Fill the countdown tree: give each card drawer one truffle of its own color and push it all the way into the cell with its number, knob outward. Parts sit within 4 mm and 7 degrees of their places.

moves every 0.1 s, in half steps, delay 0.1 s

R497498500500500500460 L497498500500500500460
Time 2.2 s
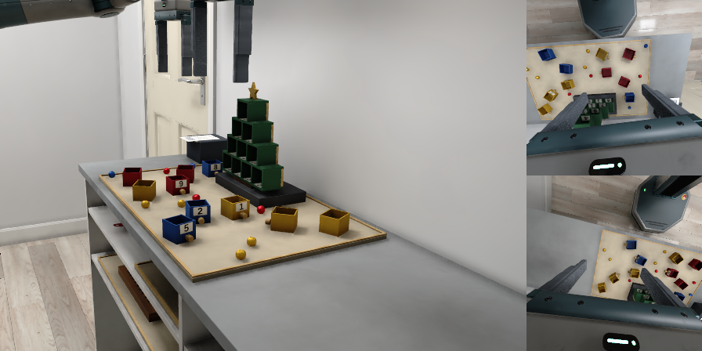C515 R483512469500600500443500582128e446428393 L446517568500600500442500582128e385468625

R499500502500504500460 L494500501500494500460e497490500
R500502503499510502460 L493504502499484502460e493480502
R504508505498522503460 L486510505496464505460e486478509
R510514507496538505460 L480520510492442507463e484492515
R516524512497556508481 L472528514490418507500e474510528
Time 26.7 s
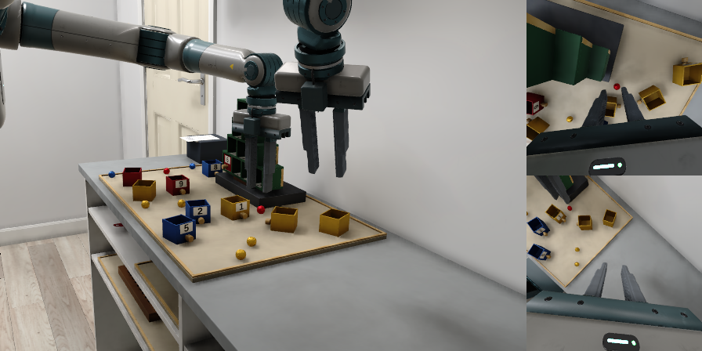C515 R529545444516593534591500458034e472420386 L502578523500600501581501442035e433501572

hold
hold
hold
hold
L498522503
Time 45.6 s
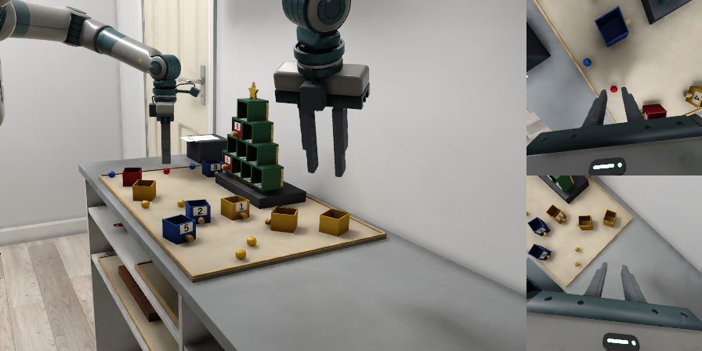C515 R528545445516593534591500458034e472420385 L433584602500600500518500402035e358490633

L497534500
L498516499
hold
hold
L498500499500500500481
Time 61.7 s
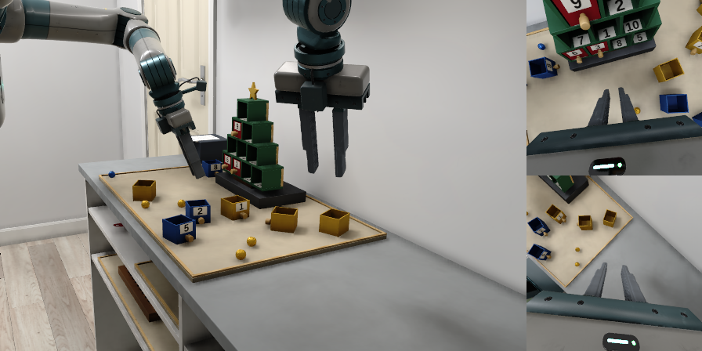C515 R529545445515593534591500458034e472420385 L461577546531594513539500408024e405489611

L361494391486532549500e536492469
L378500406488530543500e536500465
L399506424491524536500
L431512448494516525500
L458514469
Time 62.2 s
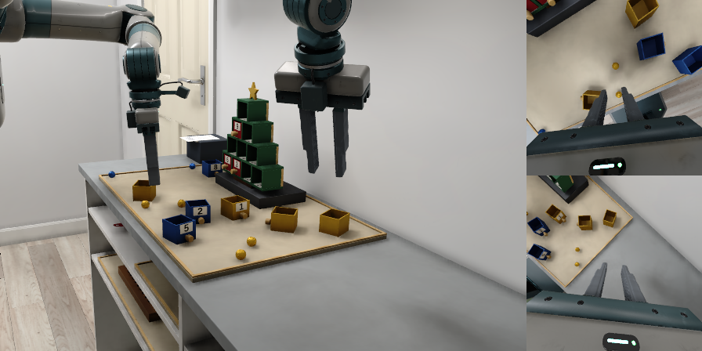C515 R529545444516593534591500458034e472420385 L439577528505600502520500402035e410487606

L478512486
hold
L494502498
hold
hold
hold
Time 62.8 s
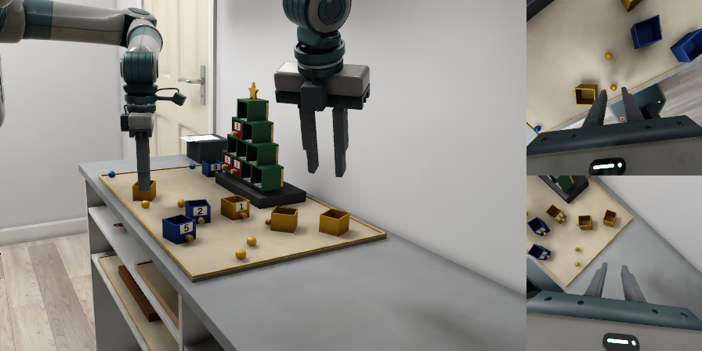C515 R529545445516593534591500458034e472420385 L435579525501600500518500402035e412490604

L499522502499500502500
L498544503
L498564503
L498566503
L497552500
L497532500e502520494
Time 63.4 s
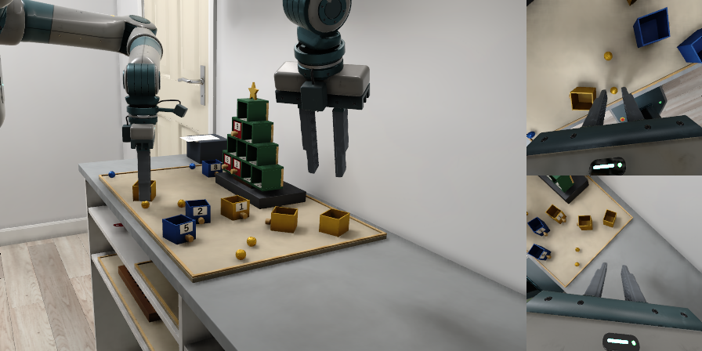C515 R529545445516593534591500458034e472420385 L435587525499600500518500402035e412496603

L497516500
hold
hold
L497500500500500500481
hold
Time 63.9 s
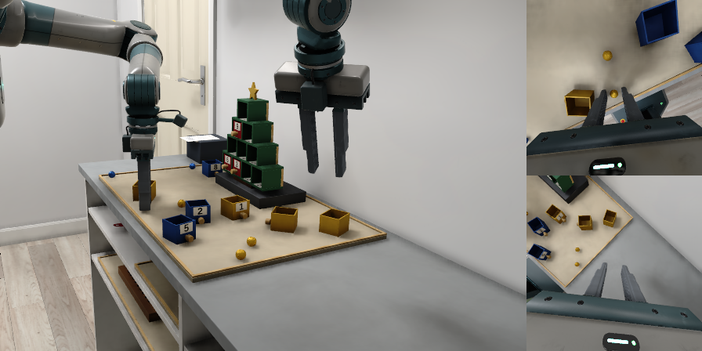C515 R529545444516593534591500458034e472420385 L435591525500600500518500402035e412498603

hold
hold
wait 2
L497484500
L498468503
L496442512500504500500
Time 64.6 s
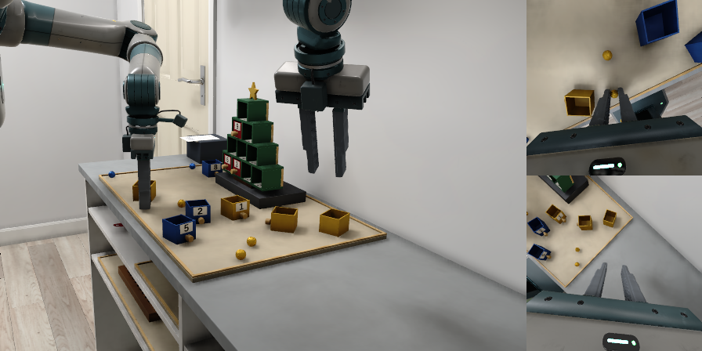C515 R529545445516593534591500458034e472420385 L435590525499600500518500402019e412498603

L491424528500510500500
L482426557500518500500
L474442581500524500500e431442566
L473466590500526500500e422458567
L474488585500524500500e426472559
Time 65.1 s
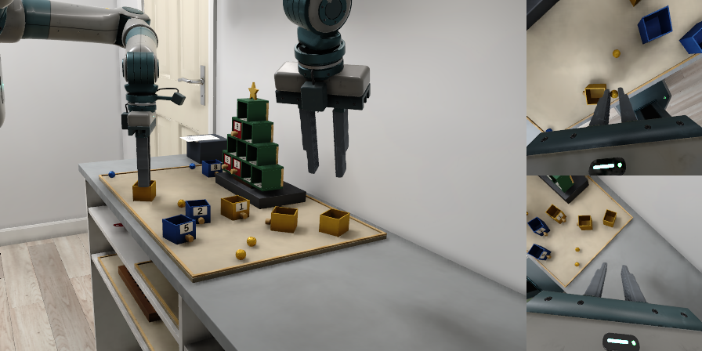C515 R529545444515593534591500458034e472420385 L433579533500600500509500400019e407489609

L482500561500518500500
L488506539
hold
hold
L498500503501502498500
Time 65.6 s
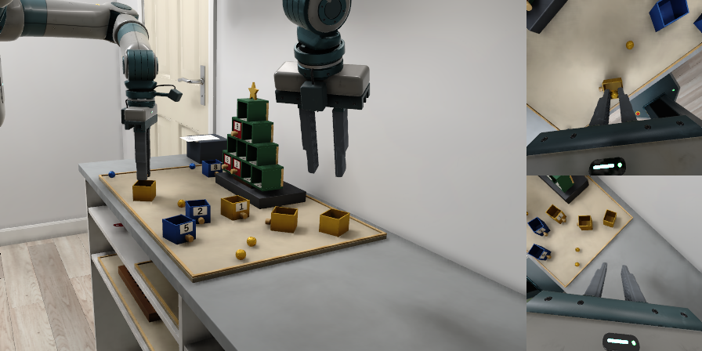C515 R529545445516593534591500458034e472420385 L430578543500600500499500400019e397486617

hold
hold
L497498500500500500500
L497500500
L500506500
L502516501
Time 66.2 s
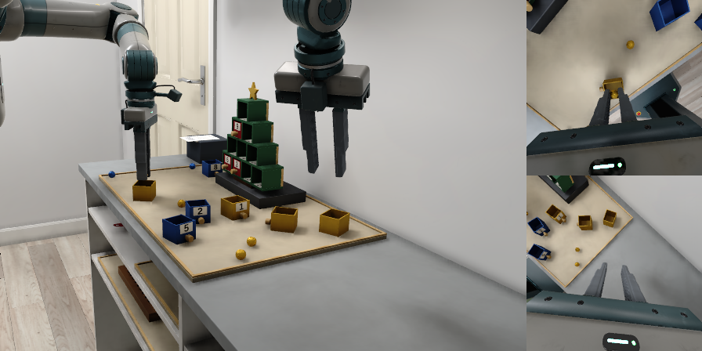C515 R529545445516593534591500458034e472420385 L430579544500600500499500400019e396486617

L502530501500498500500
L502542501
L500548500
L499546502
L497536500
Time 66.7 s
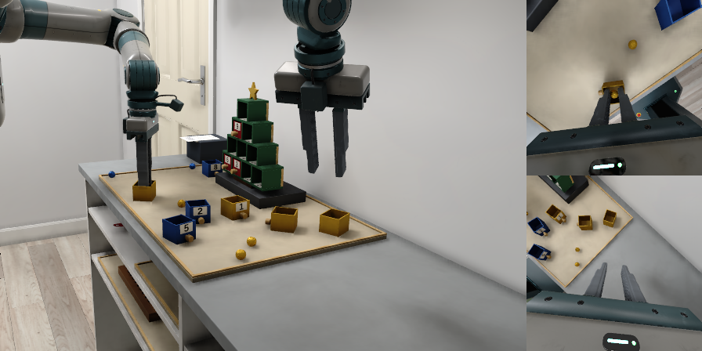C515 R529545445516593534591500458034e472420385 L431585544500600500500500400019e397490616

L497526500
L498516499
L498508499500500500510
L497504500500500500503
L497498500
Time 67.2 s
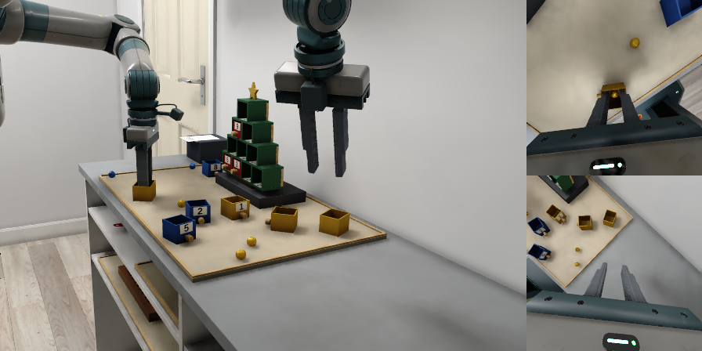C515 R529545445516593534591500458034e472420385 L431590543500600500499500400025e397494616

L497488500
L497476500e500478503
L497474500
L499480502500500500504
hold
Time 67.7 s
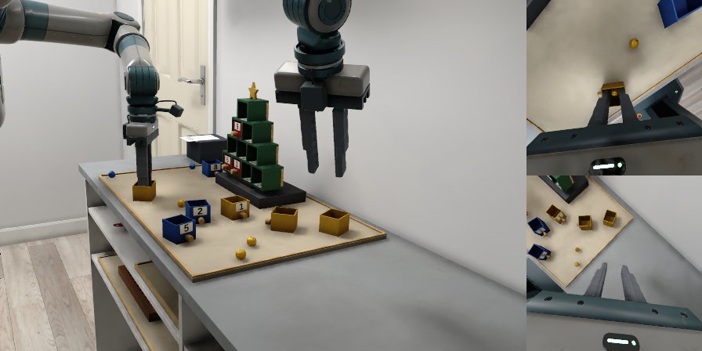C515 R529545445516593534591500458034e472420385 L431587544500600500500500400023e397492616

L497492500
L497486500
L500478500500496500500
L510478500500484500500
L523484500500468500500
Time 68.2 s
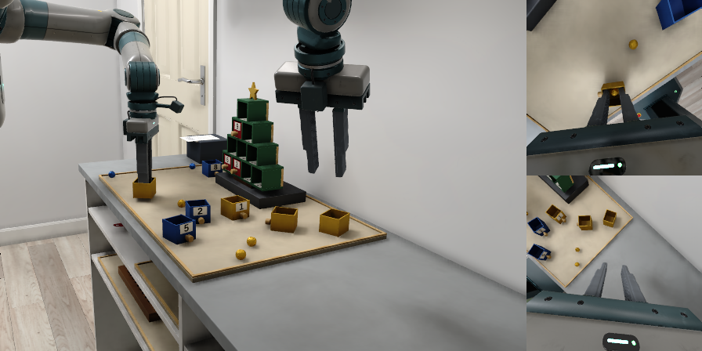C515 R529545445516593534591500458034e472420385 L431585544500600500500500400024e397490616

L542490501500444500500
L559496502500422500500e522508484
Re506504502 L579496502501398498500
L592498501501378498500
L603496500501366498500
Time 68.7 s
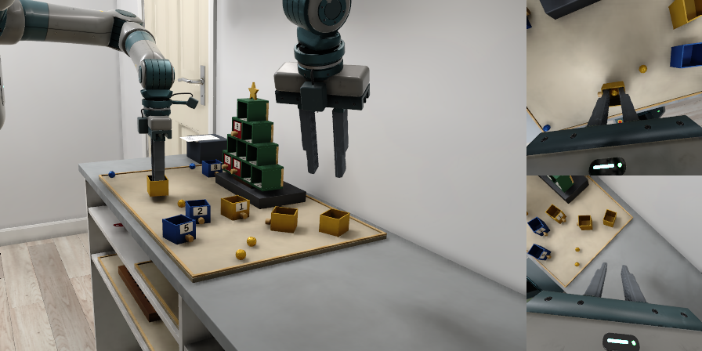C515 R529545445515593534591500458034e472420385 L441583544499600500542500409024e400491614

L603500500500362497500
L598500499500368497500
L589500502501380498500
L573502500501402498500
L556508502501424498500
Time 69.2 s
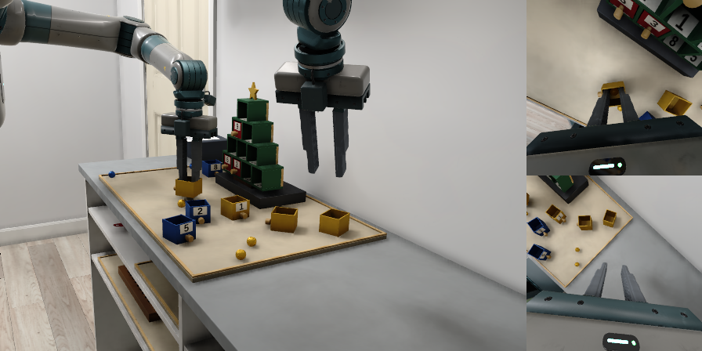C515 R529545445516593534591500458034e472420385 L460583544499600500596501472024e407495608

L536514499501450498500e520510480
L519516502500472497495e512510487
L507512500
L502506501
L499502502500498500500
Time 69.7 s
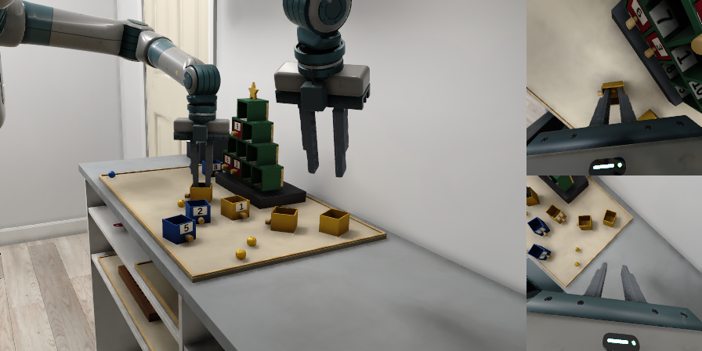C515 R529545445516593534591500458034e472420385 L466586544500600500600500500019e411497605

hold
hold
hold
L497486500
L497474500
L497458500
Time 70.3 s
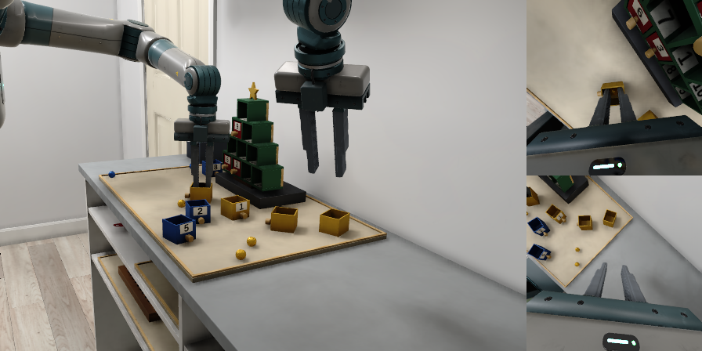C515 R529545445516593534591500458034e472420385 L466586544500600500600500501019e411497605

L497452500500502500500
L493454500503512500500
L487464500508526499500
L476478499518552496500
L463490500526578492500
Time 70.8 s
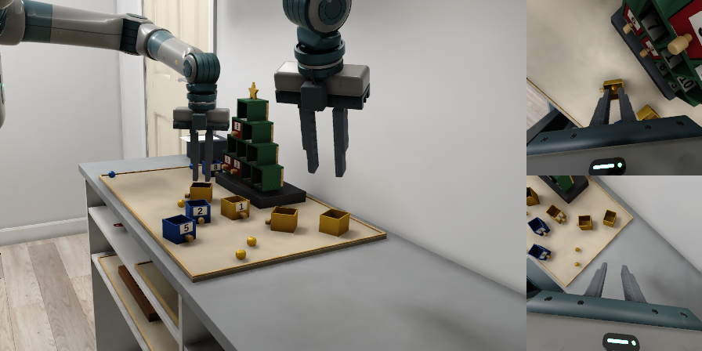C515 R529545445516593534591500458034e472420385 L466578544500600501600500496019e411492605

L453498500532604487500e510468490
L447500500536618482510e502462501
L444502501535628476500e489466512
L443502500533630470500e470476530
L444504498526628465500e447490550
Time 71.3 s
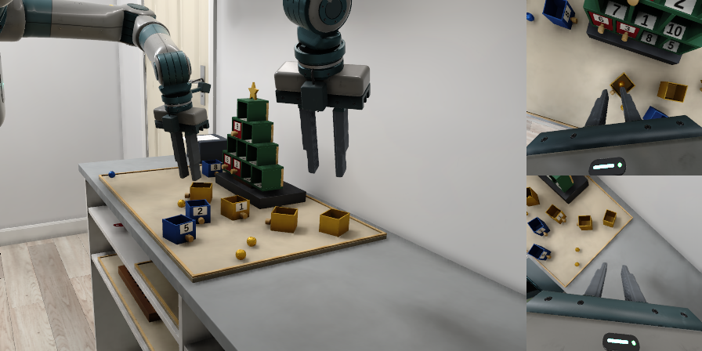C515 R529545444515593534591500458034e472420385 L458578544515597517578499438029e412486605

L448506496519624464500e428498563
L462518494511606468500e422514564
Re500510500 L476528495506582475500e429524554
L494532495503554482500e450530537
L502528497e474524518
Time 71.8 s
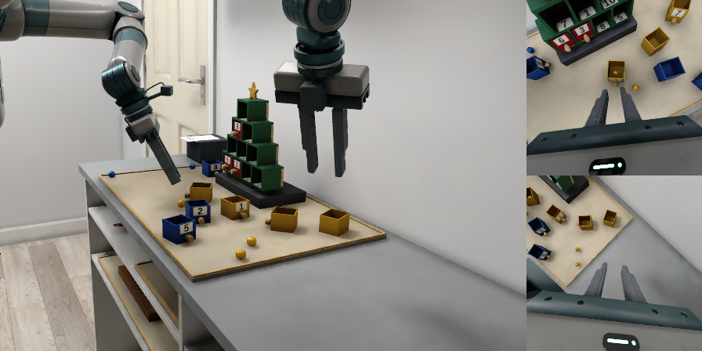C515 R528545445515593534591500458034e472420385 L450580543546589506513500401029e400486614

L506520499e491514506
hold
L500504500
hold
hold
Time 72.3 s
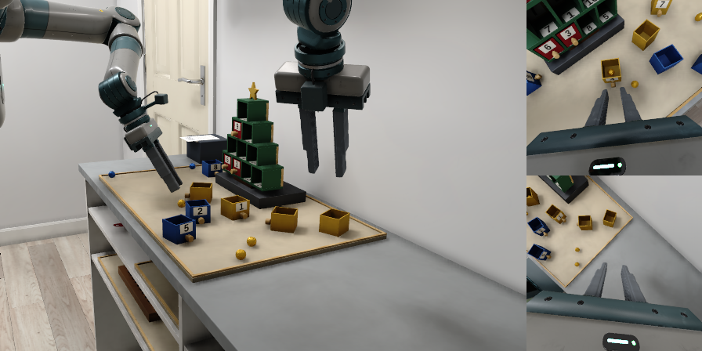C515 R529545445516593534591500458034e472420385 L451584543550587500501500400029e397489617

L510510500498502499500e492522504
L522522501498504499500e487538508
L529530502e490546503
L530530503
L522522501
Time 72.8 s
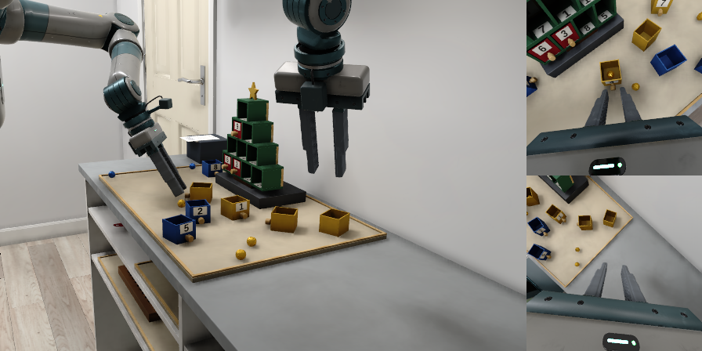C515 R529545445516593534591500458034e472420385 L454588543550587499499499400029e396493617

L513512502
L504506501
hold
hold
L497498500500500500472
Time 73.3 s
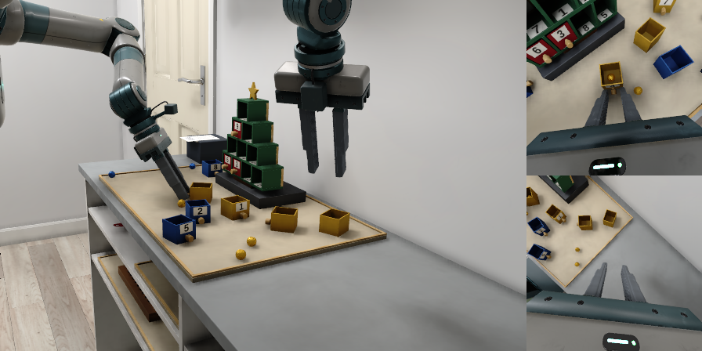C515 R529545445516593534591500458034e472420385 L456590543550586499499499400029e396496617

hold
hold
hold
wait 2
L497484500
L499464502
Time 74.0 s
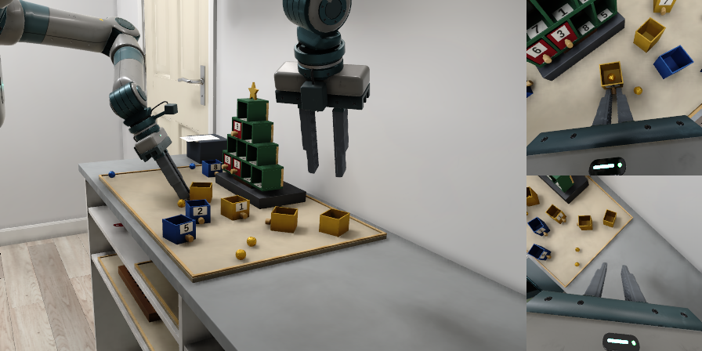C515 R529545445516593534591500458034e472420385 L456590543550587499499499400012e396496616

L502432501500496500500e504446501
L504406501500492500500e507426500
L509394502500484500500e514420491
L513394502502476501500e522424484
L521392506502466501500e530422477
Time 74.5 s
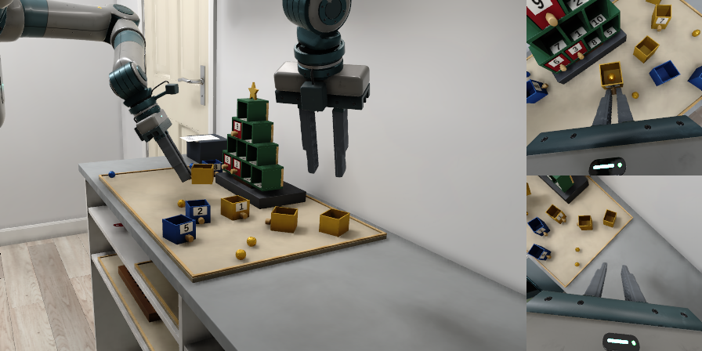C515 R529545445516593534591500458034e472420385 L457576544550587501504499400012e397487617

L528386506502458501500e537420468
L534378508500452500500e540412457
L535376506500448500500e540410453
L534382508500450500500
L534396508500456500500
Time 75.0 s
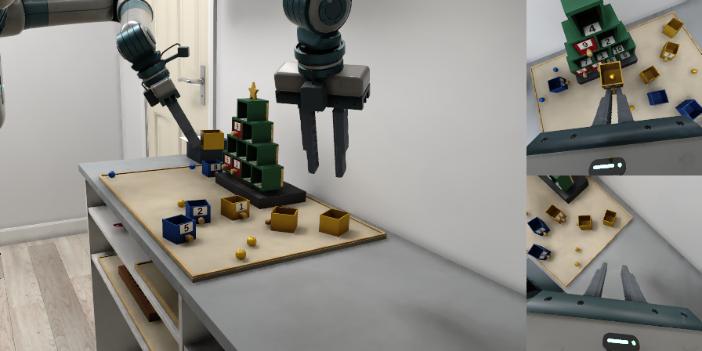C515 R529545445516593534591500458034e472420385 L464555545547587515531500405012e403472611

L536418512500466500500
L540440517501476498500
L536462519
L530480517501492498500
L518490513
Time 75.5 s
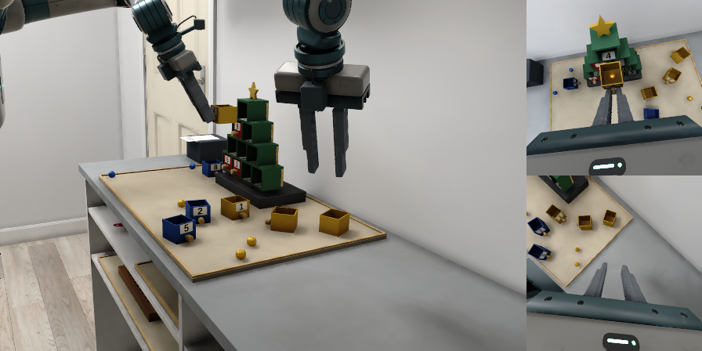C515 R529545445516593534591500458034e472420385 L471542547543587524549500413012e407462605

hold
hold
hold
hold
L502500504
L507500508499500502500
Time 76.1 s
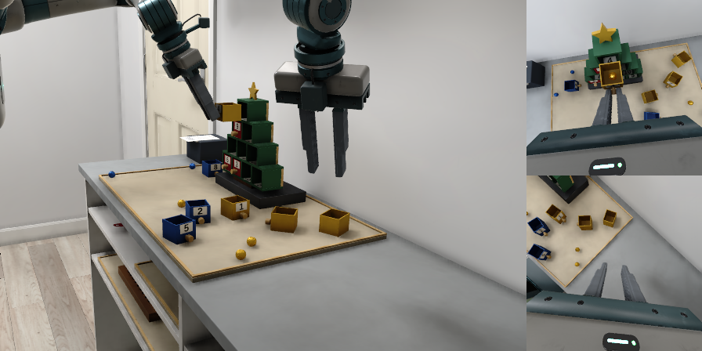C515 R529545445516593534591500458034e472420385 L473541548543587525550500413012e407461605

L514500511e499500502
L524498515e499500502
L534498521
L544498528
L550500533
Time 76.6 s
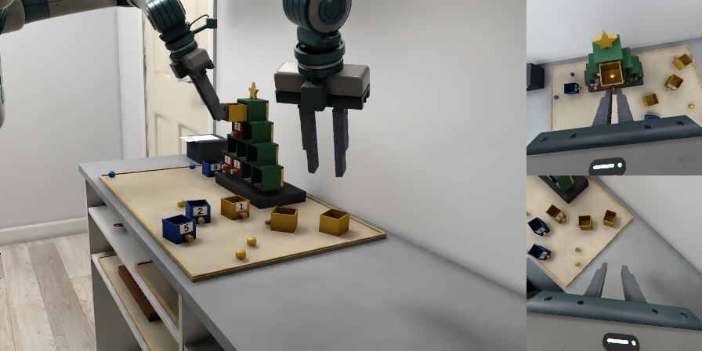C515 R529545445516593534591500458034e472420385 L477541551542587525550500413012e407461605

L552500534
L546498529
L535498524e504504498
L522498514
L511498508498500499510
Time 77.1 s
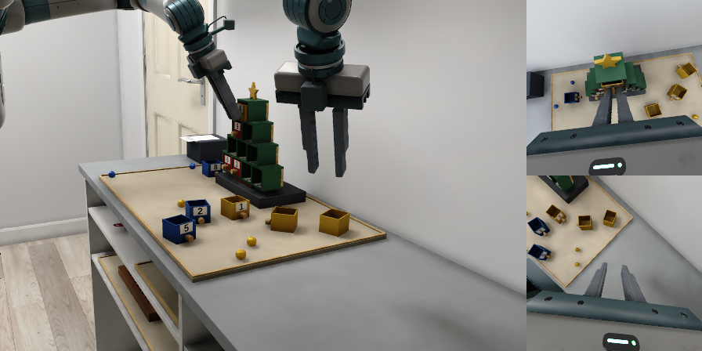C515 R529545445516593534591500458034e472420385 L486541556542587524550500413012e407463606

hold
hold
hold
hold
hold
L483496492
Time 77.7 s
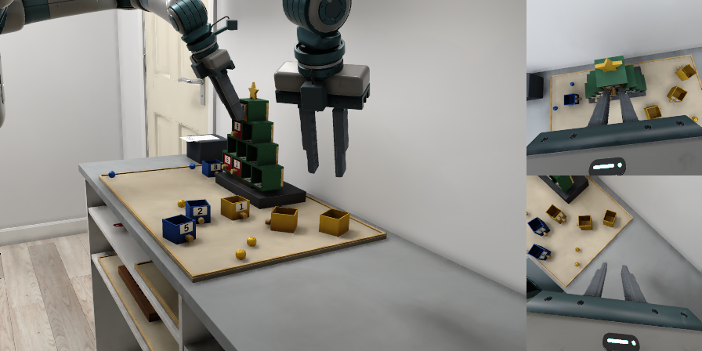C515 R529545445516593534591500458034e472420385 L487541557543587524550499413022e407463606

L469494484
L456490479
L449492482502504501500
L449504504499516504500
L452522537497530510500e440514553
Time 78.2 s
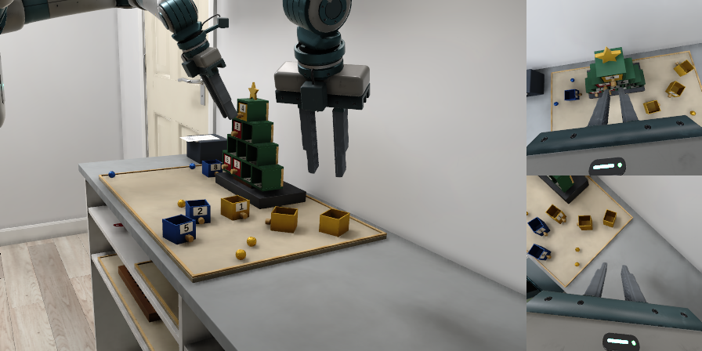C515 R529545445515593534591500458034e472420385 L482540554543587524549500413022e406462606

L450542577494550518500e402528581
L444558608492564524513e375536594
L439566624491576528500e370530587
L436568629494580528500e379526572
L436568632498582529500
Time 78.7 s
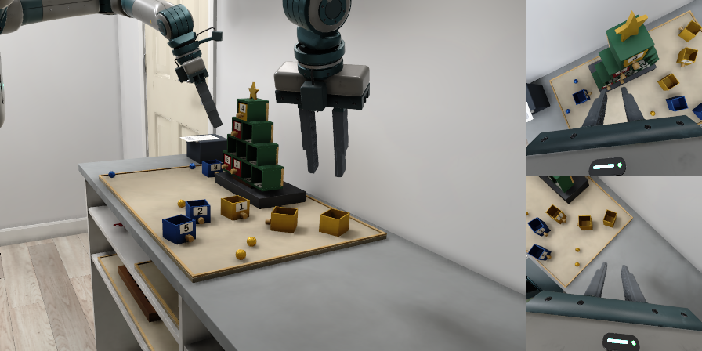C515 R528545445515593534591500458034e472420385 L472550570536593507516501401035e389466620

L435570634501582528500
L434572638504584531500
L432576641509586532500
L432576641513588530500
L431574638515588526500
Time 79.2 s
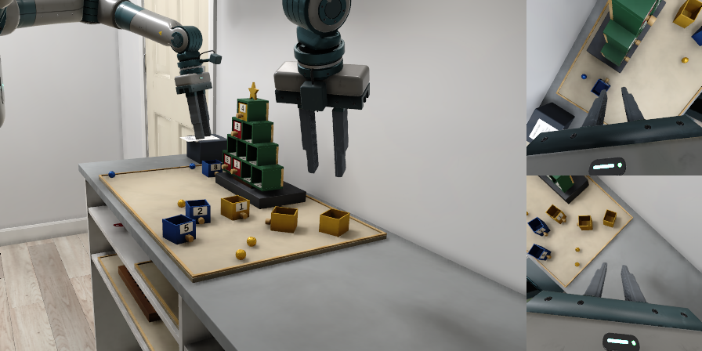C515 R529545445516593534591500458034e472420385 L460563596516598494463501407035e373473628

L439568624516578522500e494530505
L448564606516566519500
L464552575512546514500
L476540545508528509500
L487526520
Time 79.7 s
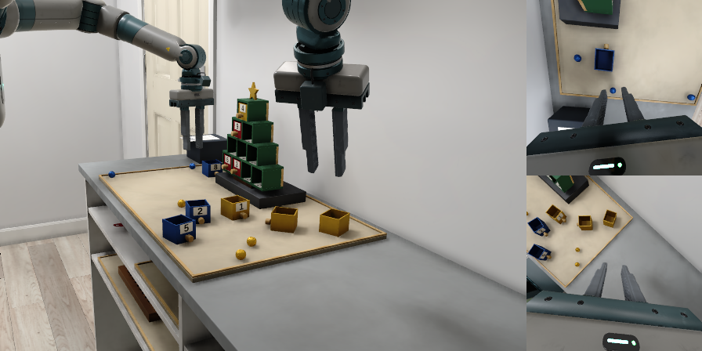C515 R528545445516593534591500458034e472420385 L450576617501600499426500432035e370479630

hold
hold
hold
hold
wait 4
L502522501
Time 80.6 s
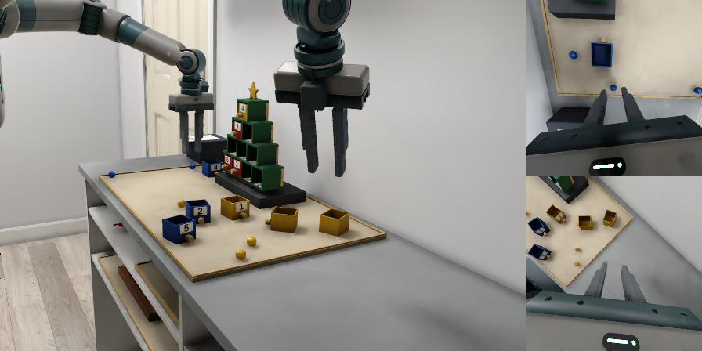C515 R529545445516593534591500458034e472420385 L449579618500600500424500435035e370480630

L502544504500502500500
L502564504
L500568503
L499552502
L497534500
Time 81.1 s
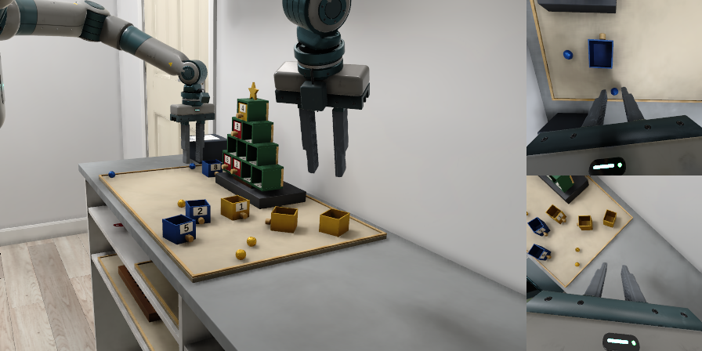C515 R529545445516593534591500458034e472420385 L450588619499600500423500436035e372485629

hold
hold
hold
L498500499501500498481
hold
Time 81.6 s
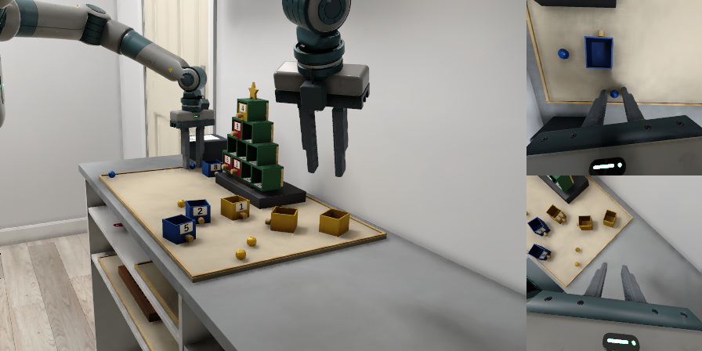C515 R529545445516593534591500458034e472420385 L450591619500600500423500436035e373487629

hold
hold
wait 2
L497480500
L500462500500498500500
Re505502504 L504434495500486500500e500464500
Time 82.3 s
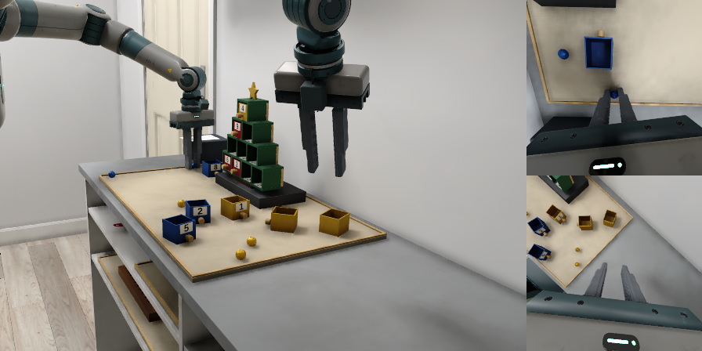C515 R529545445516593534591500458034e472420385 L450591619500600501423501436019e373487629

L511420488500468500500e508456496
L522426477499440502500e523458490
L534446465499414502500
L545470456499390502500
L552486451500374500500
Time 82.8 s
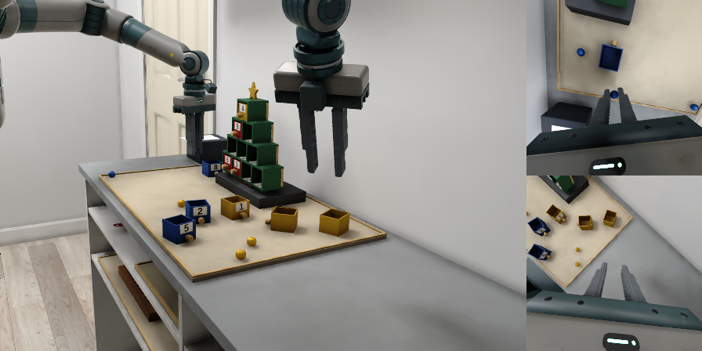C515 R528545445516593534591500458034e472420385 L453579616500600500441500419019e374480628

L553494450500368500500
L553498450501368498500e563494470
L546500455500382497500
L538502463500402497500
L526504475498432499500
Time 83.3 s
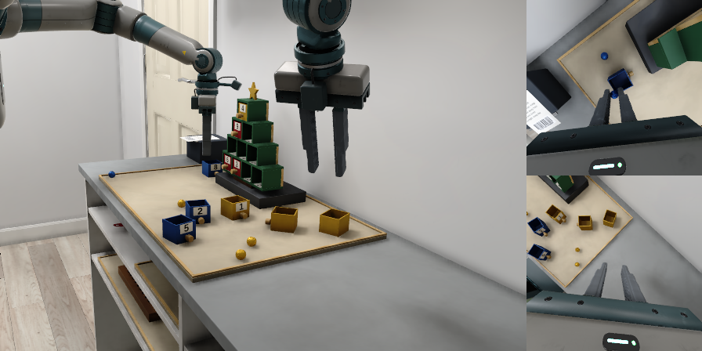C515 R529545445516593534591500458034e472420385 L463577607500600500519500402019e385478624

L515508484500458500500
hold
hold
hold
hold
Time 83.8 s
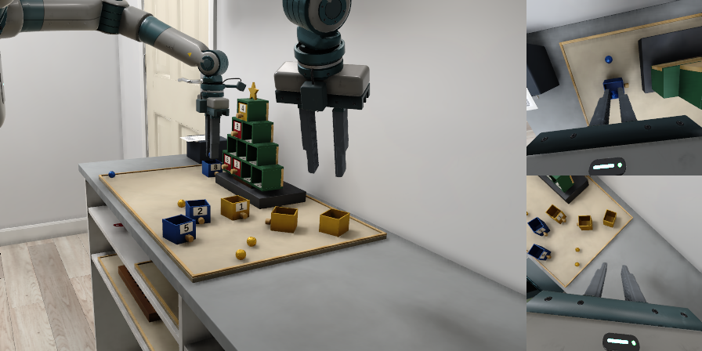C515 R529545445516593534591500458034e472420385 L466578604500600500548500412019e389479621

hold
L499506502
L500516503500498500500
L500530503
L500542503
L499548502
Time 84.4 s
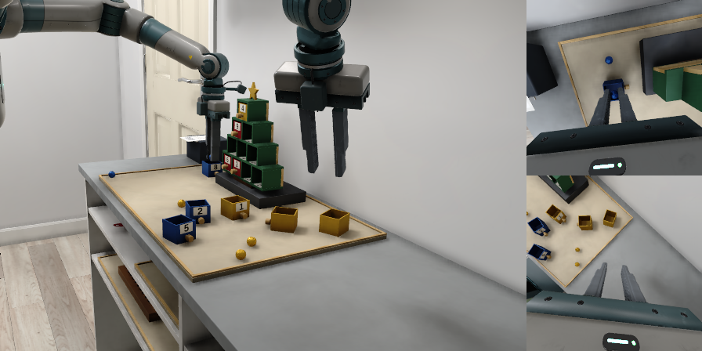C515 R529545445516593534591500458034e472420385 L467581604500600500549500413019e390480621

L497546500
L497536500
L498526499
L498514499
L498508499500500500510
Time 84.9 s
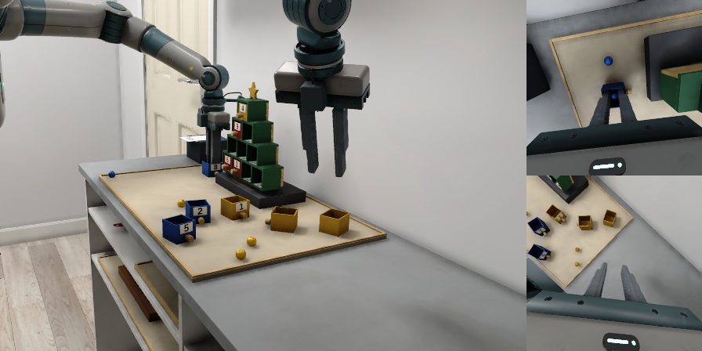C515 R529545445516593534591500458034e472420385 L467589604500600500549500413019e391485621

L497504500500500500503
L497498500
L497488500
L497476500
L498474499
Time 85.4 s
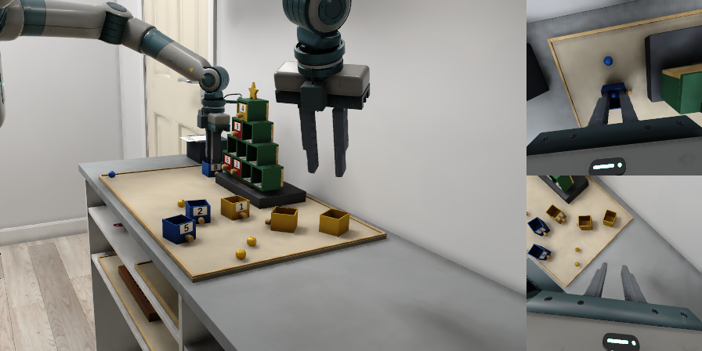C515 R529545445516593534591500458034e472420385 L467589604500600500549500413022e391486620

L498478499498500499504
hold
L497490500
L497486500
L497480498501502498500
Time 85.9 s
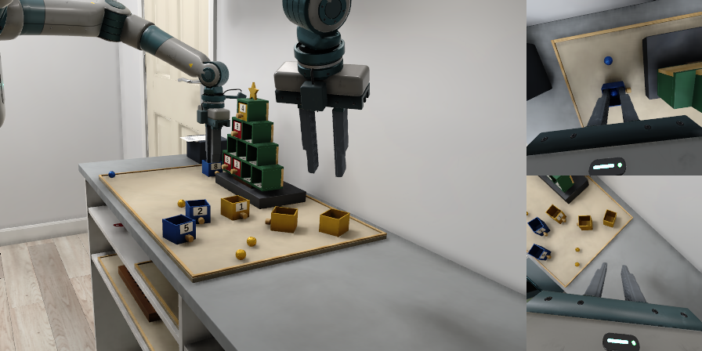C515 R529545445516593534591500458034e472420385 L467586604500600499549499413024e390484621

L491478488501512498500
L481482476500526500500
L466490455500546500500e492488504
L456494435500566500500e492488504
L442496414500588500500e492488504
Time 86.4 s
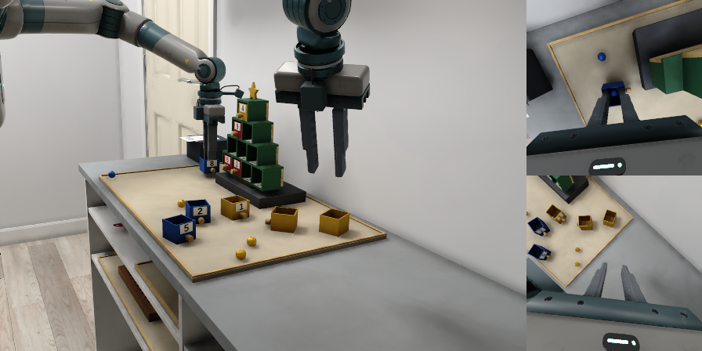C515 R529545445515593534591500458034e472420385 L464583600500600500536499407024e389482622

L431496398500604500500e492488504
L429498394500608500500e497488500
L432500401500602500500
L444504418500584500500
L457510438499564502500
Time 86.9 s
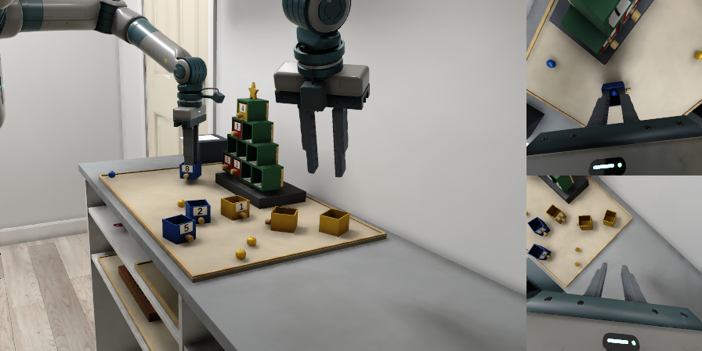C515 R528545445515593534591500458034e472420385 L453583582501600500473501404024e387479623

L472514461499540502500
L482516477499522502495
L490512490
hold
hold
